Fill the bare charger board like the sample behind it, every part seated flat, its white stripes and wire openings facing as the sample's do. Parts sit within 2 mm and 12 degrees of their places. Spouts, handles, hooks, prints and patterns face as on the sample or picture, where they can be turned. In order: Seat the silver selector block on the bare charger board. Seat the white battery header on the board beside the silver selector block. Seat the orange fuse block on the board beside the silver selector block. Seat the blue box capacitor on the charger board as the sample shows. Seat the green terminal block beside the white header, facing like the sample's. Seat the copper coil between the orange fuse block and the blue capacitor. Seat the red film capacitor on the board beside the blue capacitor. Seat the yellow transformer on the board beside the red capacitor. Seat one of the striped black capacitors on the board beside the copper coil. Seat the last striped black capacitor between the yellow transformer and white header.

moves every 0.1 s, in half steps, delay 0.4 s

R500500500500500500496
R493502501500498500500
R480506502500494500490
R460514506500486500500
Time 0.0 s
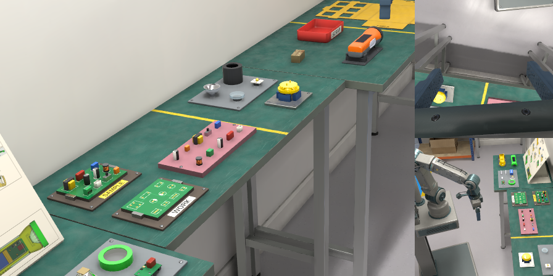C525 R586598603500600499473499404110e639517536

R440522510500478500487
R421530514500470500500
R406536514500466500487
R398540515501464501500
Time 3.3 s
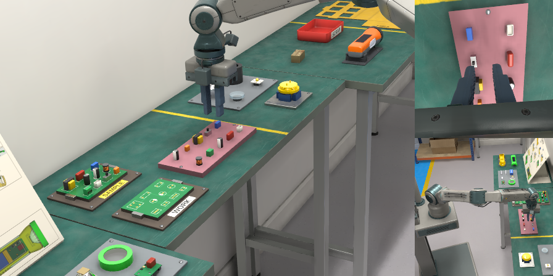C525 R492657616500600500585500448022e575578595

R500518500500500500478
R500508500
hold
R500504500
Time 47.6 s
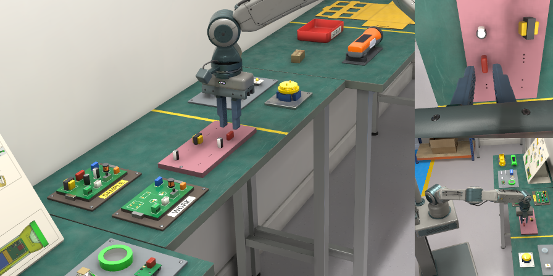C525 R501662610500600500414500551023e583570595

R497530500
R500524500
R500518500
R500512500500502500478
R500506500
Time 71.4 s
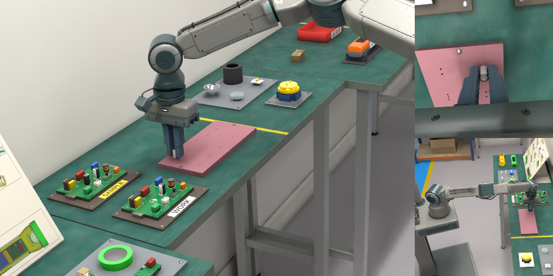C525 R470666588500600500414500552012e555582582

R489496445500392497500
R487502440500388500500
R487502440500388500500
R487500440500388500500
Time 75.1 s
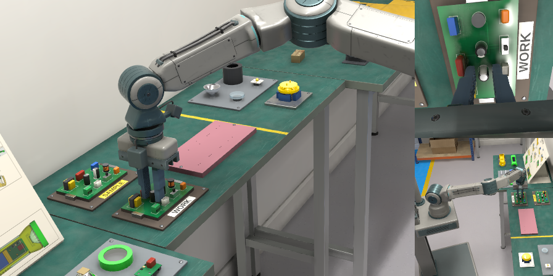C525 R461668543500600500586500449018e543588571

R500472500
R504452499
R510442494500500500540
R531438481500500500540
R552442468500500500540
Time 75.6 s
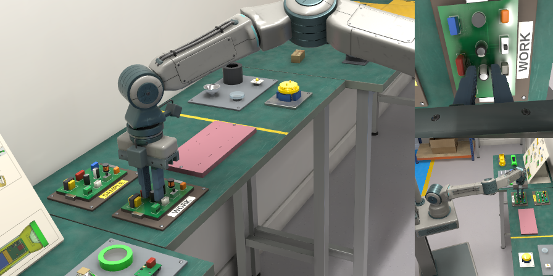C525 R461666543500600500586500449019e543588571

R575450455499500499540
R588462446499500499540
R594474441499500499512
R593482442
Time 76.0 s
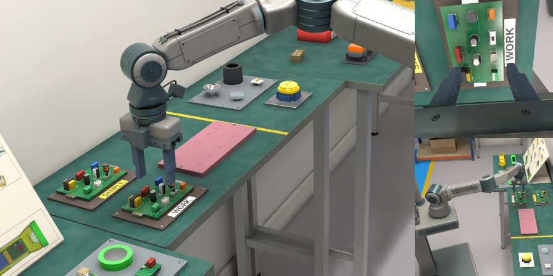C525 R465655540499600500586501449059e546581572

R575490452
R553496466
R527500482
hold
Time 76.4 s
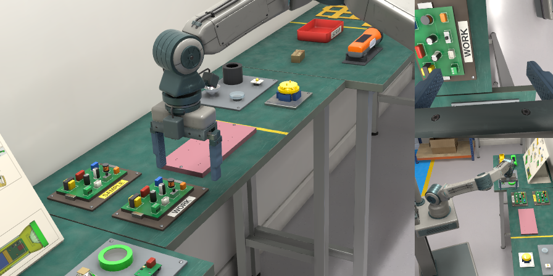C525 R483648530500600500586500449110e555570576

hold
hold
hold
hold
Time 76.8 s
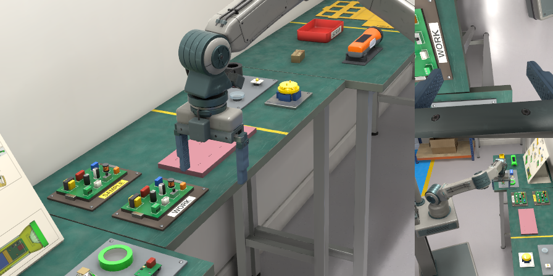C525 R493647524500600500586500448110e560564577

hold
hold
hold
hold
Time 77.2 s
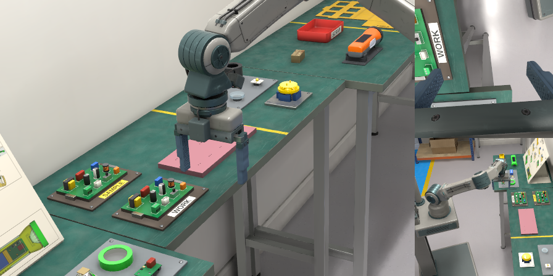C525 R493647524500600500586500449110e560564577

hold
hold
hold
hold
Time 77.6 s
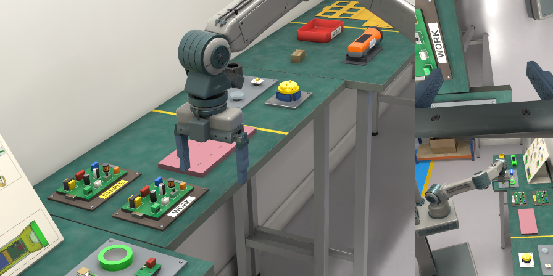C525 R493647524500600500586500449110e560564577

done
